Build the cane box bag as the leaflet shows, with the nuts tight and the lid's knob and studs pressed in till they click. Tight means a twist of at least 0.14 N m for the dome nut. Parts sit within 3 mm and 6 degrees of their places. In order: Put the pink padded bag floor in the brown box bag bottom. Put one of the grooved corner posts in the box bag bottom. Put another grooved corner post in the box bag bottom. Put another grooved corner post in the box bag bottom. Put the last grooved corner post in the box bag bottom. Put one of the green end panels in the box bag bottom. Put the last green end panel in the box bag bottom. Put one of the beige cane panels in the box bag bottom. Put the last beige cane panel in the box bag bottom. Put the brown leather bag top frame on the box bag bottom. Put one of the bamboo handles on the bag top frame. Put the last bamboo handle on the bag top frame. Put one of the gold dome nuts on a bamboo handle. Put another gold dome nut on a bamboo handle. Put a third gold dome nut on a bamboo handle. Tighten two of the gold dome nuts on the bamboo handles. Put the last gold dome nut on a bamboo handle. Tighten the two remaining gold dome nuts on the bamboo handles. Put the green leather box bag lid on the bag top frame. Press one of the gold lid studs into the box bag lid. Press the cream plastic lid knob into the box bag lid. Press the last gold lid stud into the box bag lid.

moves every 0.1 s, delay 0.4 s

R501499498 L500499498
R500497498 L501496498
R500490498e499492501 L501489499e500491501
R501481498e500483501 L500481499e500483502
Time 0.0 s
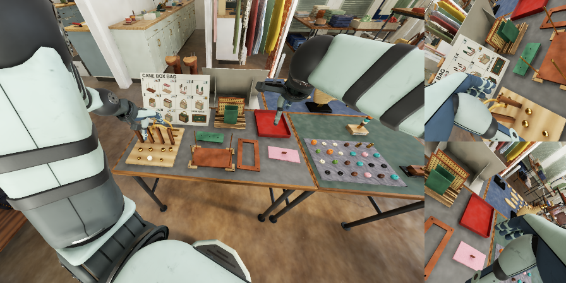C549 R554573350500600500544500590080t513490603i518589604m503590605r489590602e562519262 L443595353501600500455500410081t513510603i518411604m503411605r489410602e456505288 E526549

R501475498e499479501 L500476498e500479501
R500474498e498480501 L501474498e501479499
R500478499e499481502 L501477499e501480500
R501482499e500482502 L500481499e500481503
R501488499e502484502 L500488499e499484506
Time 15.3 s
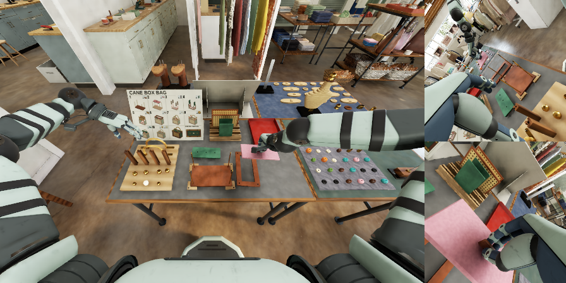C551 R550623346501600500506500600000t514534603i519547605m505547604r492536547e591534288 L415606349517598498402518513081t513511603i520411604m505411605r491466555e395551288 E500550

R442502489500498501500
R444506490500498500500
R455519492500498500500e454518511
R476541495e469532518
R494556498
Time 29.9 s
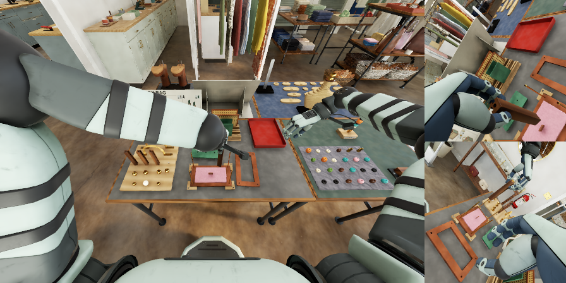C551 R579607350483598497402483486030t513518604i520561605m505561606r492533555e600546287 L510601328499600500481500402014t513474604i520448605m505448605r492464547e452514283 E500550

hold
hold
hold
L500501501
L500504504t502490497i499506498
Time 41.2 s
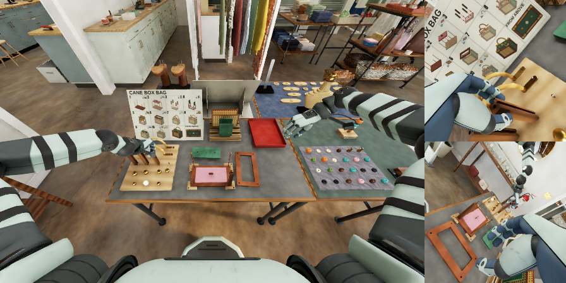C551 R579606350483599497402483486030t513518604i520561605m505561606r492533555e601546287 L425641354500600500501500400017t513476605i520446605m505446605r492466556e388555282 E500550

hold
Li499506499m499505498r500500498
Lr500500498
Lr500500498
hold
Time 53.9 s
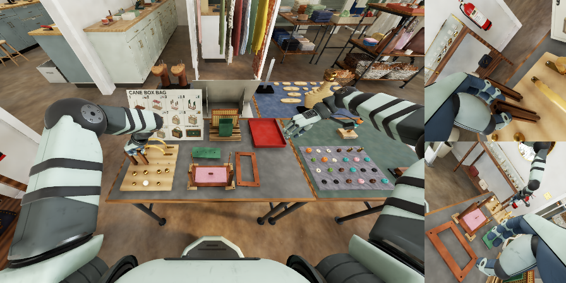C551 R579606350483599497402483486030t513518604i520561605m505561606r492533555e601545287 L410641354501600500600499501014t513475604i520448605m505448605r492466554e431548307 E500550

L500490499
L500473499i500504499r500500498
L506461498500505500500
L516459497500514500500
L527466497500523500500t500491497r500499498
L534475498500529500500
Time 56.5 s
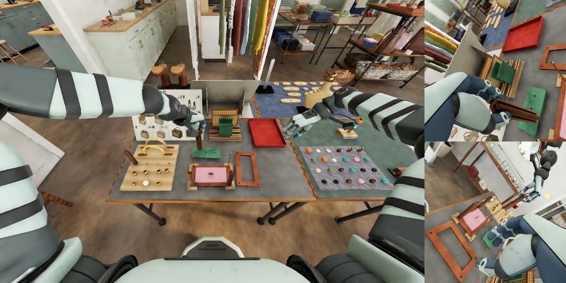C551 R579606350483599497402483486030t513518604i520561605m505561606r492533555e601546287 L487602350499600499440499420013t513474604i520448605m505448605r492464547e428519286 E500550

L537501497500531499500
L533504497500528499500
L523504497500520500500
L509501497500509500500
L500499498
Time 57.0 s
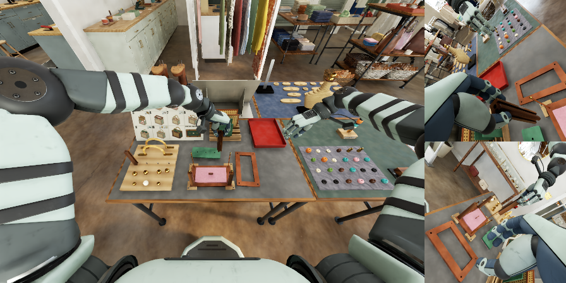C551 R579606350483599497402483486030t513518604i520561605m505561606r492533555e601546287 L509602348500600499404500471013t513474604i520448605m505448605r492464547e438527296 E500550

hold
hold
hold
hold
hold
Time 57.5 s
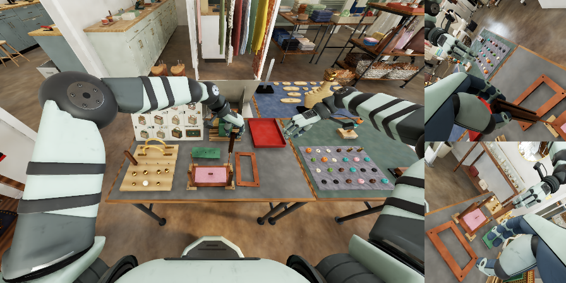C551 R579606350483598497402483486030t513518604i520561605m505561606r492533555e600545287 L519603348500600499400500501013t513474604i520448605m505448605r492464547e447533300 E500550

L500502500
L501505502
L501506501
L500504499
L499501499
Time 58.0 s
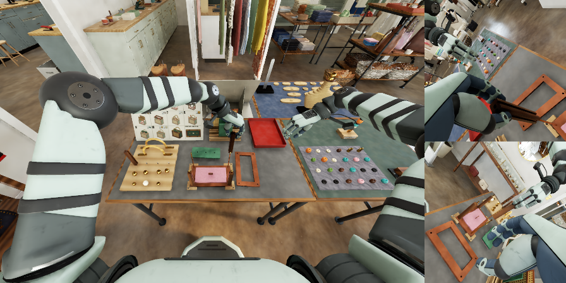C551 R579606350483599497402483486030t513518604i520561605m505561606r492533555e600545287 L520603348500600499400500501013t513474604i520448605m505448605r492464547e447533301 E500550

L498500499
hold
hold
hold
hold
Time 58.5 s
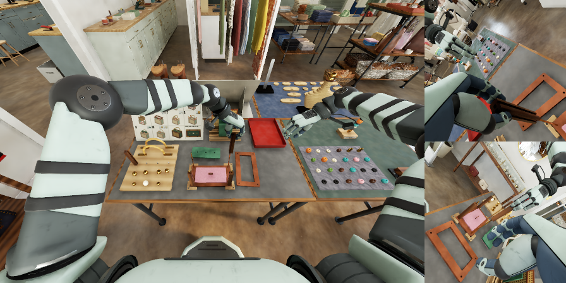C551 R579606350483599497402483486030t513518604i520561605m505561606r492533555e600545287 L520606348500600499400500501013t513474604i520448605m505448605r492464547e448535302 E500550

hold
L498501498
L498502498
L499503499
L499504499
L499504498501499500500
L498504497502498499500
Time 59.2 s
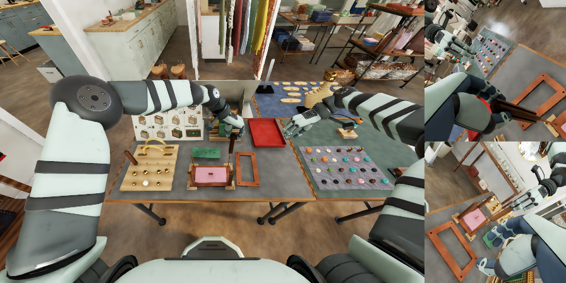C551 R579606350483599497402483486030t513518604i520561605m505561606r492533555e600545287 L520606349500600499400500501013t513474604i520448605m505448605r492464547e448535302 E500550

L497503497502497499500
Lt502490497i499503499
L499500498
hold
hold
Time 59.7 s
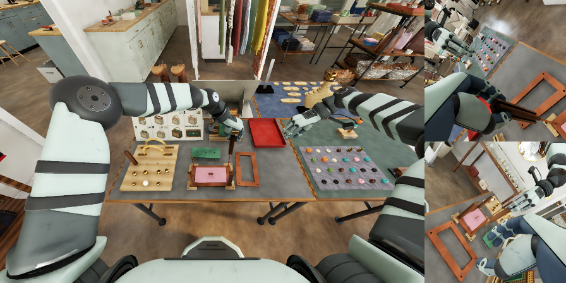C551 R579606350483599497402483486030t513518604i520561605m505561606r492533555e600545287 L520609348501600501400501499013t513474604i520448605m505448605r492464547e447535302 E500550

L499517499
L499535499
L499542498
L499541499
L499540499
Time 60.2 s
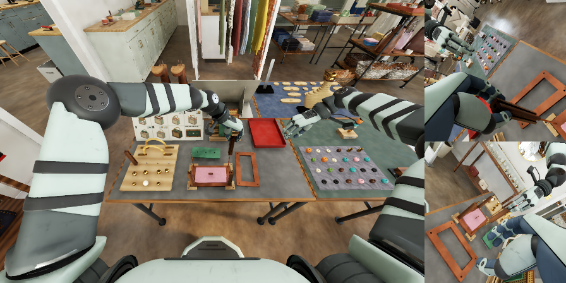C551 R579606350483599497402483486030t513518604i520561605m505561606r492533555e600545287 L520610348501600502400501498013t514474604i520448605m505448605r492464547e447535302 E500550

L499538498t500491497
L499531498
L499523498
L499512499
hold
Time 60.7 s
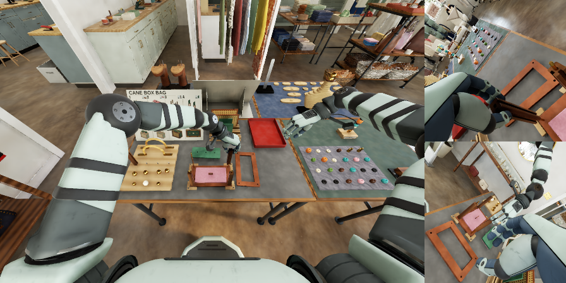C551 R579606350483599497402483486030t513518604i520561605m505561606r492533555e600545287 L520633348501600501400501498013t514474604i520448605m505448605r492464547e450546307 E500550

hold
hold
L499499499500503500500
L499499499500505500500t500493498i500503499m500504498
Lt500498500i500501500m500501500
Lt500501500i500499500m500499500
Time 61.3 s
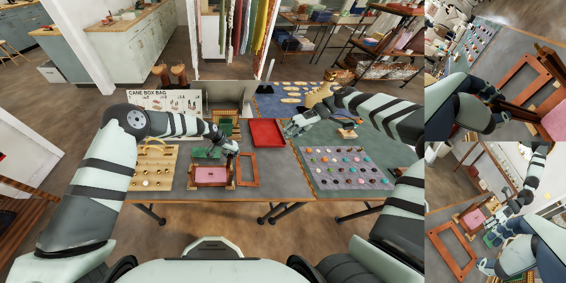C551 R579606350483599497402483486030t513518604i520561605m505561606r492533555e600545287 L520642348501600501400501498013t513474604i520448605m505448605r492464547e452553310 E500550

hold
Lt500501500i500499500m500499500
Li500499500m500499500
Lt500503500i500497500m500497500
Lt500506500i500494500m500494500r500501502
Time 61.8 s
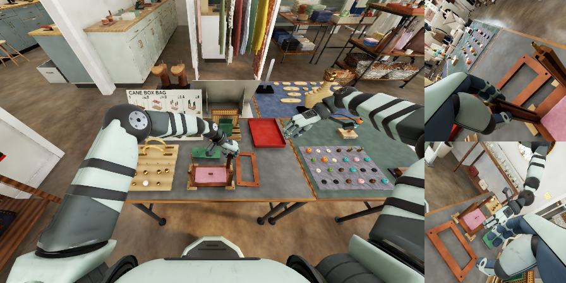C551 R579606350483599497402483486030t513518604i520561605m505561606r492533555e600545287 L520641348501600501400501502016t513475604i520447605m505447605r492464547e452553310 E500550

Li500494500m500494500r500501504
Lr500501504
Lr500501505
Lr500501504
Lt499501500r500501504
hold
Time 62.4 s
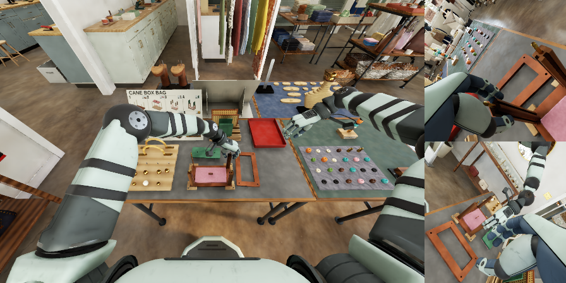C551 R579606350483599497402483486030t513518604i520561605m505561606r492533555e600545287 L520642348501600501400501502027t513481604i520441605m505441605r492465550e452553310 E500550

hold
hold
L499481498
L496463499t500502500i500498500m500498500e491480494
L483458500500495500500
L467465500500488500500m500498500
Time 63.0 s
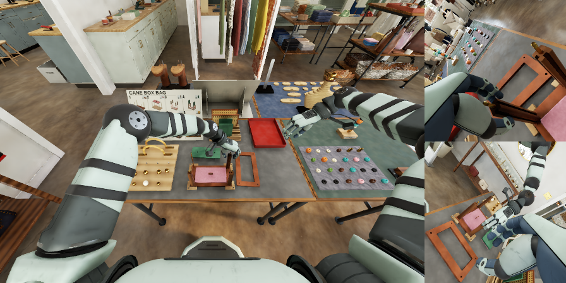C551 R579606350483599497402483486030t513518604i520561605m505561606r492533555e600545287 L520642348501600501400501502030t512482604i520440605m505440605r492467555e452553310 E500550

L452478501500483500500
L442493501499479500500
L437500502499477500500
L437500502500478500500
L437500502500478500500e458495482
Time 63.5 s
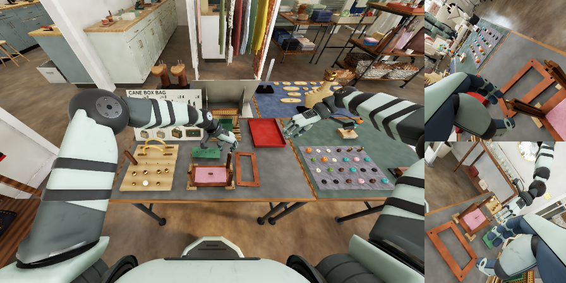C551 R579606350483598497402483486030t513518604i520561605m505561606r492533555e600545287 L513626349501600502400501493033t512484604i520438605m505438605r492466555e443541305 E500550

L438500501500477501500e460498481
L437500501500477501500e464499480
L437501502499478500500
L437502502499478500500
L438503502500477500500
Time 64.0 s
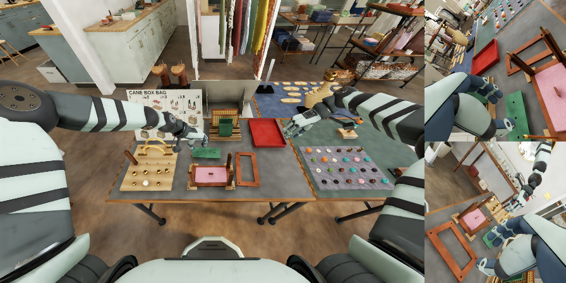C551 R579606350483598497402483486030t513518604i520561605m505561606r492533555e601545287 L480624350501600501412501453034t512484604i520438605m505438605r492466555e420534296 E500550

L438503502500478501500
L438503501499478501500
L438502502500477500500
L439502502500477500500e481509484
L438503501500477501500
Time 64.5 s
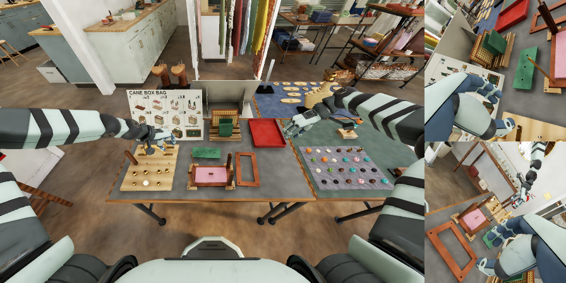C551 R579606350483599497402483486030t513518604i520561605m505561606r492533555e601546287 L446625352501600501440501420034t512484604i520438605m505438605r492466555e401534284 E500550

L439503501500478501500
L450501502500482500500
L463501501500486500500
L480501500
L494499499500498501500
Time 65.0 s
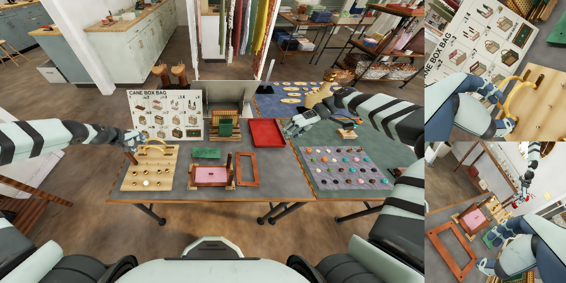C551 R579607350483599497402483486030t513518604i520561605m505561606r492533555e601546287 L412627354500600500479500402034t512484604i520438605m505438605r492466555e390538274 E500550

hold
L501499499
L500501499t500499500i500501500m500502500
L500511499500499500500t501497500m500501500
L500521499t501493499i500503499m500503499r500500499
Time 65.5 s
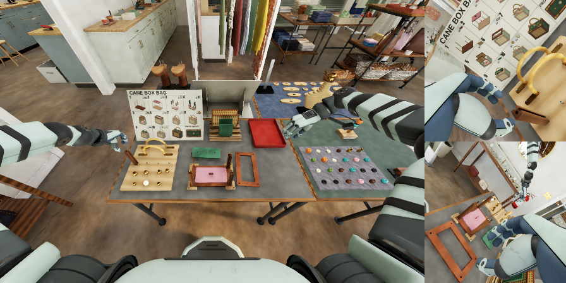C551 R579607350483599497402483486030t513518604i520561605m505561606r492533555e601546287 L395628354500600500500500400034t512484604i520438605m505438605r492466555e388540271 E500550

L500524500500499500500t500501500i500499500m499500500r500499500
L500521500501499500500t500497500i500502500m500502500
L500516499t500502501i500500501m500500501r500500501
L500512498t500498500i500501500m500501500
L500506498t500502500m500499500
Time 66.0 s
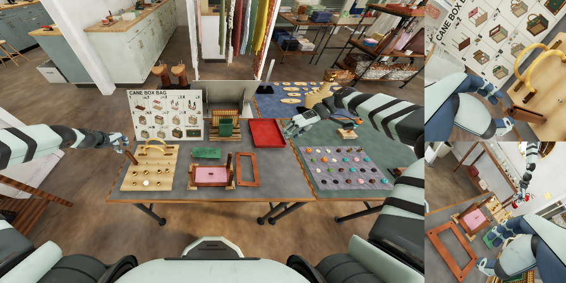C551 R579607350483599497402483486030t513518604i520561605m505561606r492533555e601546287 L395633355500600499501499400030t513481604i520439605m505439605r492466555e388542273 E500550

Lt500501500
hold
Lt500499500i500501500m500502500
Lt500496500i500504500m500505500
Lt500492500i500508500m500509500
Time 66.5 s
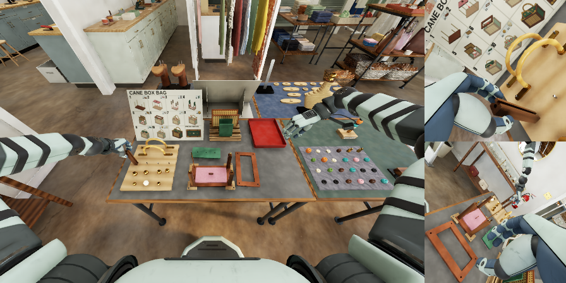C551 R579607350483599497402483486030t513518604i520561605m505561606r492533555e601546287 L395642355500600500502500400028t513480604i520440605m505440605r492466556e387547276 E500550

Lt500490500i500509500m500505500
Lt500497500i500504500m500505500
Lt500502500i500502500
Lt500498499m500503499r500500499
Lt501492498i499503499m500503498r500500498
Lt501488497i499504498m500503498r500500497
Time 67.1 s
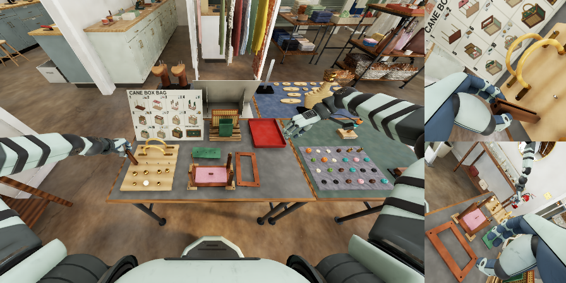C551 R579607350483599497402483486030t513518604i520561605m505561606r492533555e601546287 L395642355500600500502500400017t513475604i520446605m505446605r492466556e387547276 E500550

hold
Li500505498m500505498r500500498
Lr500500498
Lr500500498
Li499505499r500500498
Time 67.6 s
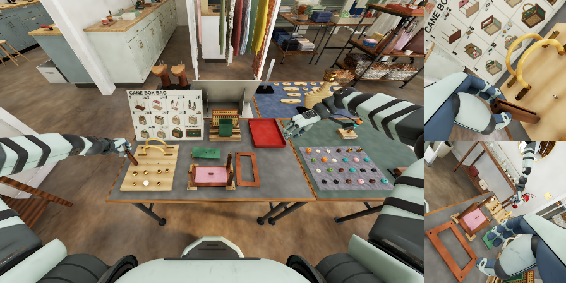C551 R579607350483599497402483486030t513518604i520561605m505561606r492533555e601546287 L395642355500600500502500400014t513475604i520448605m505448605r492466554e387547276 E500550

hold
L501499499r500500498
hold
L501499499
Lm499505499r500499498
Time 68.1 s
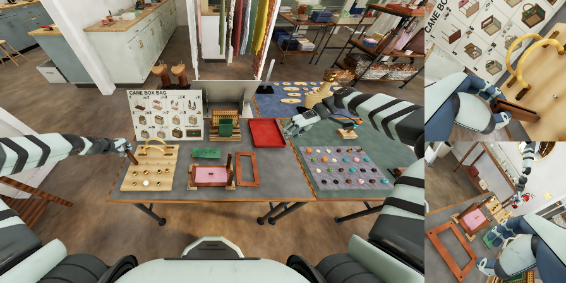C551 R579607350483599497402483486030t513518604i520561605m505561606r492533555e601546287 L395642355500600500502500400014t513474604i520448605m506448605r492466551e387547276 E500550

hold
hold
L500481499
L503463499500502500500r500499499e501484488
L517457498500509500500
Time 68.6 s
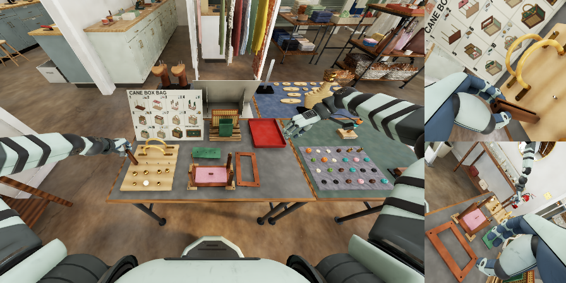C551 R579607350483599497402483486030t513518604i520561605m505561606r492533555e601546287 L395642355500600500502500400014t513474604i520448605m505448605r492466548e388547276 E500550

L533460496500518500500
L546469496500526500500
L554477496500531500500
L558480496499533500500
L558480496499534499500
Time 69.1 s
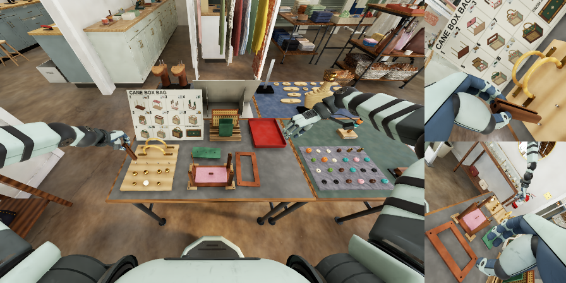C551 R579606350483599497402483486030t513518604i520561605m505561606r492533555e601546287 L400627355500600500492500400014t513474604i520448605m505448605r492464547e388540272 E500550

L557480495500534499500
L557479495500533499500e519493517
L558479495500533500500
L557480495500533499500
L557481495500533499500
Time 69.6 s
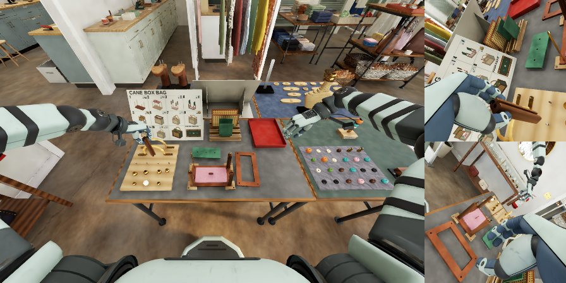C551 R579606350483599497402483486030t513518604i520561605m505561606r492533555e601546287 L430614352500600500437500422014t513474604i520448605m505448605r492464547e395532274 E500550

L556483495500532499500
L547491496500527499500
L536498496500521500500
L519501497500511500500
L504500498500503499500
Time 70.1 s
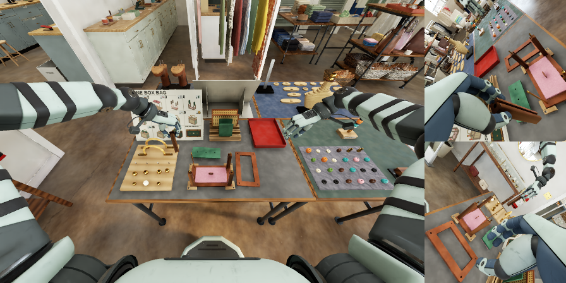C551 R579606350483599497402483486030t513518604i520561605m505561606r492533555e601546287 L462604350500600500403500476014t513474604i520448605m505448605r492464547e409527284 E500550

hold
hold
L499500499
hold
hold
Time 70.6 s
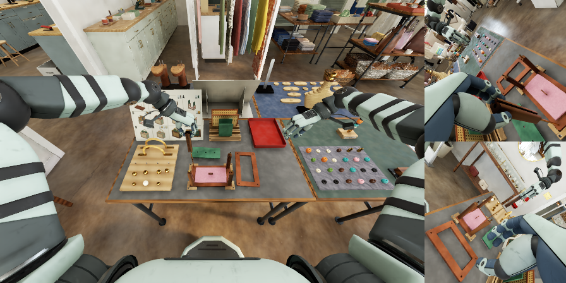C551 R579606350483599497402483486030t513518604i520561605m505561606r492533555e600545287 L475603349500600500400500501014t513474604i520448605m505448605r492464547e419528291 E500550

hold
hold
L497499499
hold
hold
hold
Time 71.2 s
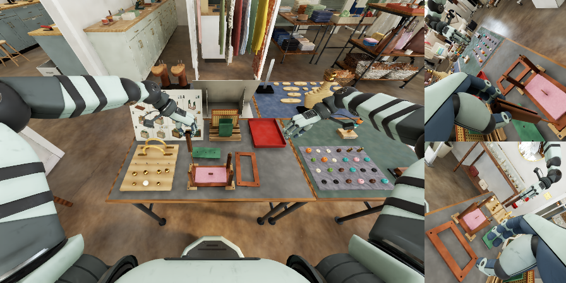C551 R579606350483599497402483486030t513518604i520561605m505561606r492533555e601546287 L475603349500600500400500501014t513474604i520448605m505448605r492464547e419529292 E500550

L501502500
L501505501
L500506500t499490498m500505498
L499505499
hold
hold
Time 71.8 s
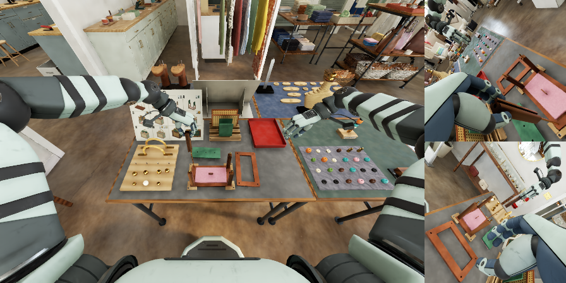C551 R579606350483599497402483486030t513518604i520561605m505561606r492533555e601546287 L475603349500600500400500501014t513474604i520448605m505448605r492464547e419529292 E500550

hold
L499500499
L498501498t501490497
L498502498
L498502498
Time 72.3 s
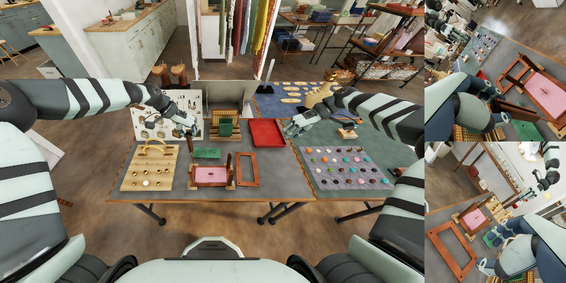C551 R579606350483599497402483486030t513518604i520561605m505561606r492533555e601546287 L475605350500600500400500501014t512474605i520448605m505448605r492464547e420530293 E500550

L499503498
L499504498
L500504498501500500500
L500504497503499500500
L499504496503499501500
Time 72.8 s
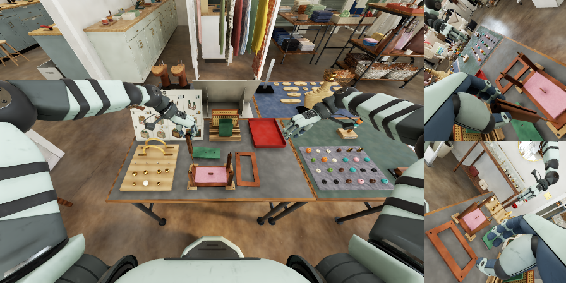C551 R579606350483599497402483486030t513518604i520561605m505561606r492533555e601546287 L475607349501600500400501501014t512474604i520448605m505448605r492464547e419530293 E500550

hold
L500497501499500499500
hold
hold
hold
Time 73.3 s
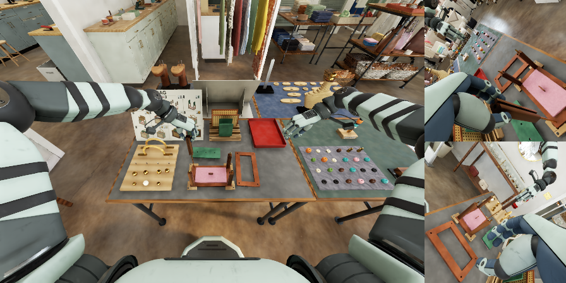C551 R579606350483599497402483486030t513518604i520561605m505561606r492533555e601546287 L475609348500600502400500500014t512474604i520448605m505448605r492464547e419530293 E500550

L499499498
Lt502490497
L498509498
L498527498
L499540498501500501500
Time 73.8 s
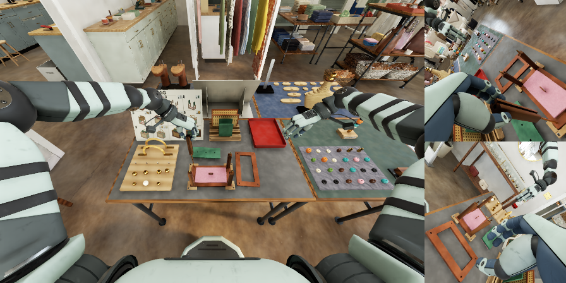C551 R579606350483599497402483486030t513518604i520561605m505561606r492533555e601546287 L475608349501600501400501500014t512474604i520448605m505448605r492464547e419530293 E500550

L499542498
L499541497501500500500
L499541496502500500500
L498536497502499500500
L499529498
